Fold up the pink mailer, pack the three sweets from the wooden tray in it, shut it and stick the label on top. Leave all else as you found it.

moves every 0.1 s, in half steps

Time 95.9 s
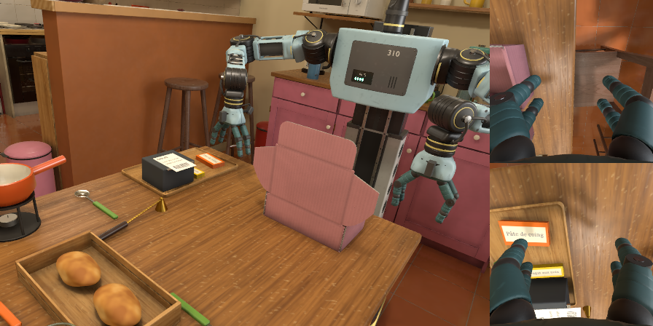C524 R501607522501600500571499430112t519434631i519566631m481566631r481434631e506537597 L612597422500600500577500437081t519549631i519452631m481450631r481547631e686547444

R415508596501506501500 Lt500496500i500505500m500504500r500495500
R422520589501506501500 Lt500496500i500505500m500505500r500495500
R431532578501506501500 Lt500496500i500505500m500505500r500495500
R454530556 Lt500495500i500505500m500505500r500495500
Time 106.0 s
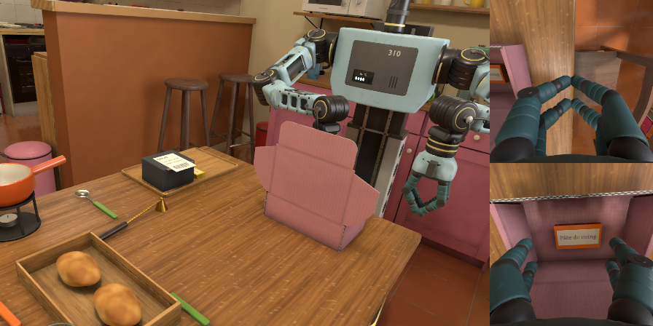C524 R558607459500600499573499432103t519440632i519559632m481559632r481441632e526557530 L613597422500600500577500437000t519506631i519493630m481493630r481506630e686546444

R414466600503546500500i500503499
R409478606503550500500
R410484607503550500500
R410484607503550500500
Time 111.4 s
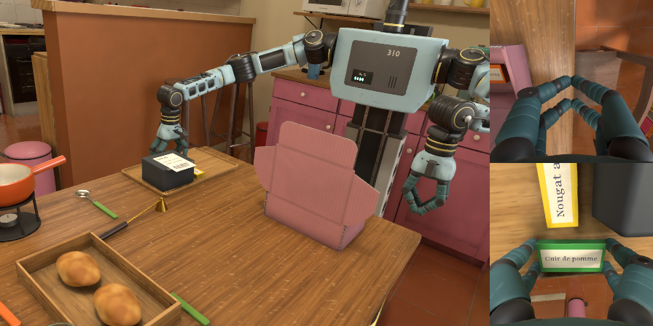C524 R449629531500600500430500428084t519450631i519550631m481550631r481449631e506553579 L612596422500600500577500437000t519506631i519493630m481493630r481506630e686546444

R503454503
R501416501
R506388500e487452529
R517374494500496500500e490450532
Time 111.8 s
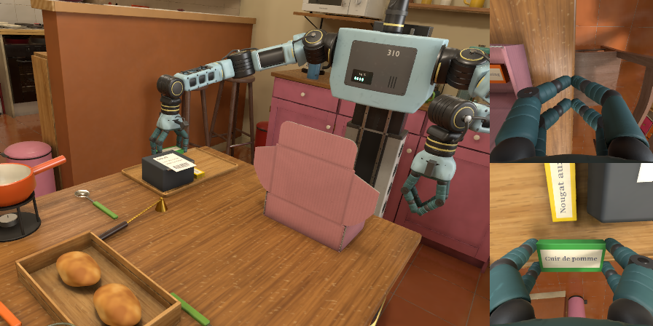C524 R449618531500600500430499428084t519450631i519550631m481550631r481449631e505548583 L612596422500600500577500437000t519506631i519493630m481493630r481506630e686546444

R536378487500488500500
R568408473501476499500
R599444460501466499500
R618474451501460499500
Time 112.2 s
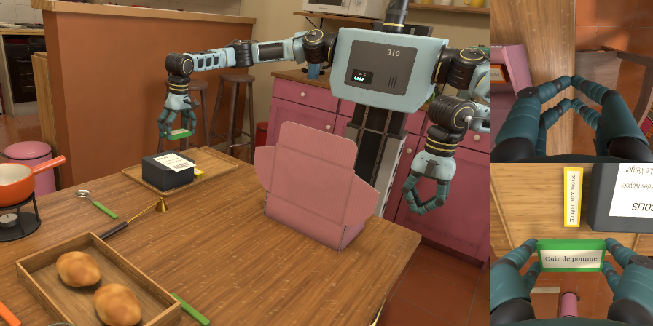C524 R456602528499600500437499423084t519450631i519550631m481550631r481449631e504542589 L612596422500600500577500437000t519506631i519493630m481493630r481506630e686546444

R629492447500456497500
R632498444500454497500
R633500446500454497500
R632500444499454499500
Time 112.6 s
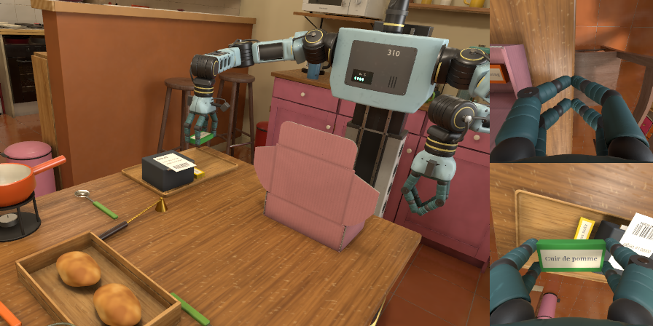C524 R479600518499600500461500408084t519450631i519550631m481550631r481449631e505542591 L612596422500600500577500437000t519506631i519493630m481493630r481506630e686546444

R632502444499454499500
R632502444500454497500
R632502444500454497500e498528452
R630500443500454497500
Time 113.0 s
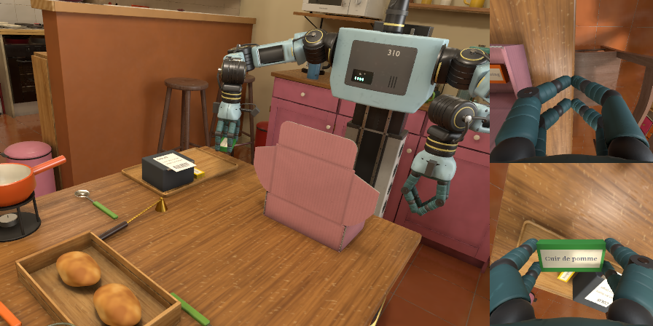C524 R501601509499600500486500401084t519450631i519550631m481550631r481449631e505546586 L612596422500600500577500437000t519506631i519493630m481493630r481506630e686546444

R629500442499454499500
R625500438499452499500
R617502428499452499500
R607502419500452500500
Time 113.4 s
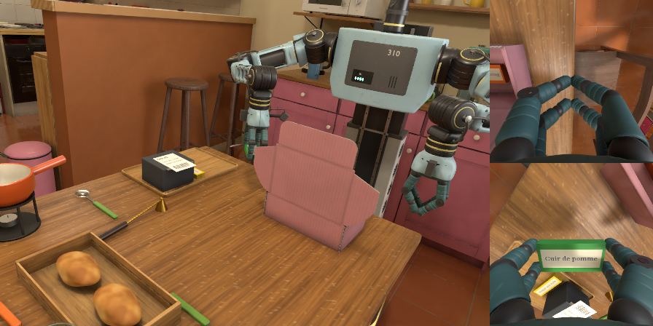C524 R519601500500600500510500400084t519450631i519550631m481550631r481449631e506552573 L612596422500600500577500437000t519506631i519493630m481493630r481506630e686546444

R599504409500452500500
R593504404500452500500
R592504402499452499500
R589504402499452499500
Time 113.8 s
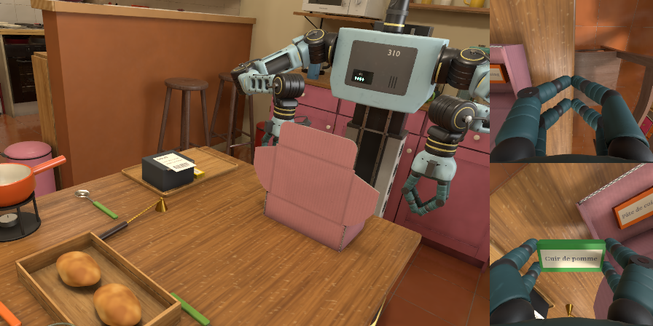C524 R537602483500600501540501408084t519450631i519550631m481550631r481449631e511558554 L612596422500600500577500437000t519506631i519493630m481493630r481506630e686546444

R589504402497452500500
R589504402497452500500
R588508404497452500500
R582526410499454499500
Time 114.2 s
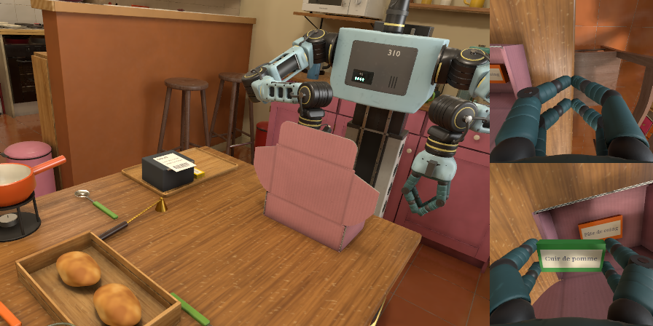C524 R553603466500600501564501423084t519450631i519550631m481550631r481449631e521558535 L612596422500600500577500437000t519506631i519493630m481493630r481506630e686546444

R571550419497460500500
R550584445497472500500
R526608472
R508602491e525526496
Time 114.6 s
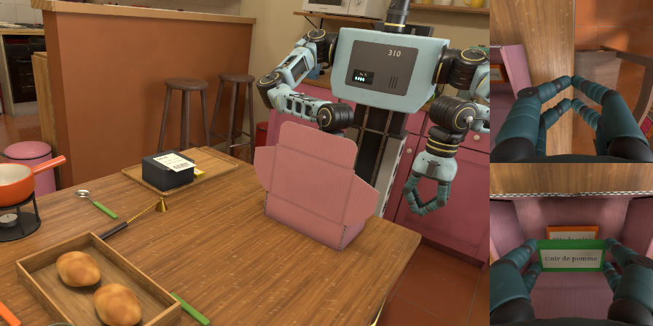C524 R562615455499600501577501437084t519450631i519550631m481550631r481449631e532559525 L613597422500600500577500437000t519506631i519493630m481493630r481506630e686546444

R500578500
R497544503
hold
hold
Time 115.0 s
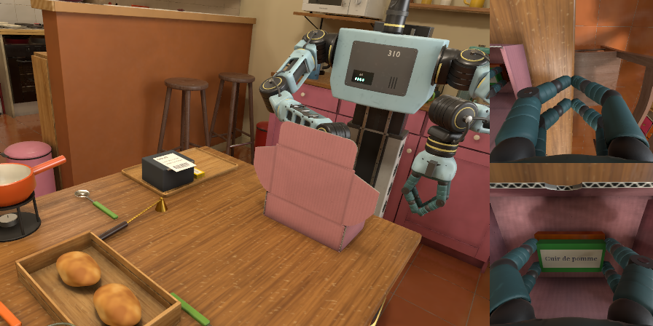C524 R563625455500600500578500437084t519450631i519550631m481550631r481449631e534562526 L612596422500600500577500437000t519506631i519493630m481493630r481506630e686547444

hold
hold
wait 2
R496500504
hold
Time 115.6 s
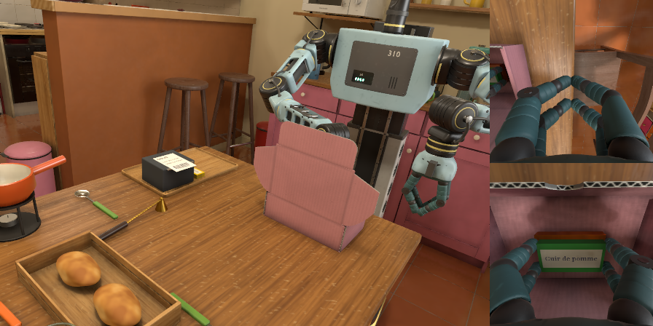C524 R562625455500600500577500437084t519450631i519550631m481550631r481449631e534562526 L612596422500600500577500437000t519506631i519493630m481493630r481506630e686547444

R497498506
R499498504
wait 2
Rt500504501i500492501m500493501r500508501
Rt500501500i500499500m500499500r500501500
Rt500498500i500502500m500502500r500498500
Rt500496500i500504500m500504500r500496500
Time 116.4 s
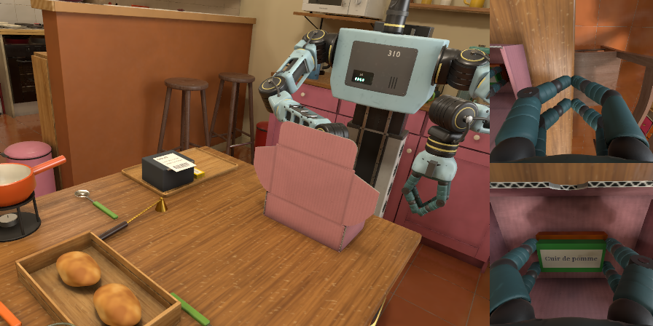C524 R562625455500600500577500437087t519449631i519552631m481551631r481448631e533562526 L612596422500600500577500437000t519506631i519493630m481493630r481506630e686547444

Rt500496500i500504500m500504500r500496500
Rt500497500
Ri500503500m500502500r500498500
Rt500499500i500502500m500502500
R500486503r500499500
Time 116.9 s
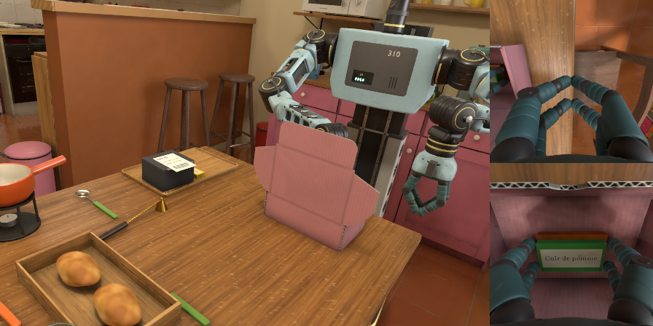C524 R562625455500600500577500437095t519445631i519556631m481555631r481444631e533562526 L612596422500600500577500437000t519506631i519493630m481493630r481506630e686547444

R500462503t500499500
R499430504
R499398504
R485386513t500490500i500509500m500510500r500490500
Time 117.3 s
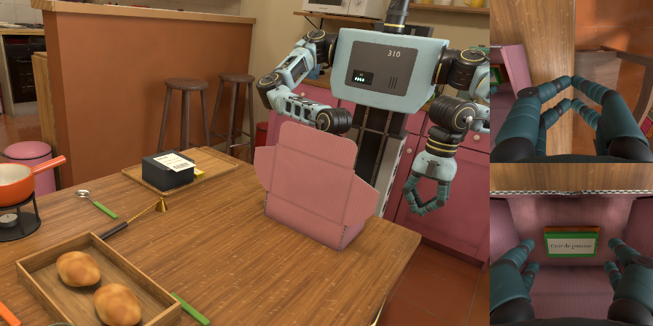C524 R562613455500600499577500437097t519443631i519557631m481557631r481444631e531559526 L612596422500600500577500437000t519506631i519493630m481493630r481506630e686547444

R462394533
R436422555i500508500
R414458576
R402486587
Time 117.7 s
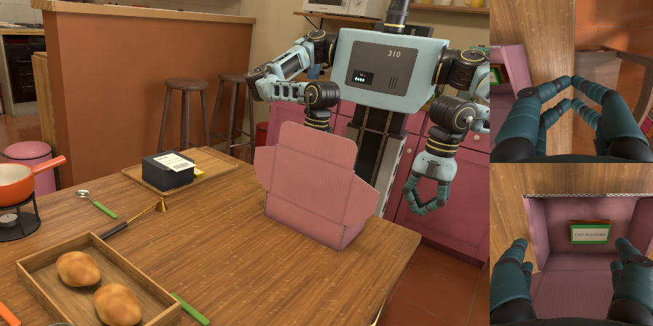C524 R552601464500600499577500437112t519434631i519566631m481566631r481434631e522556532 L612596422500600500577500437000t519506631i519493630m481493630r481506630e686547444

R397500592
R394506593503502500500
R392508594e445484607
R392510594
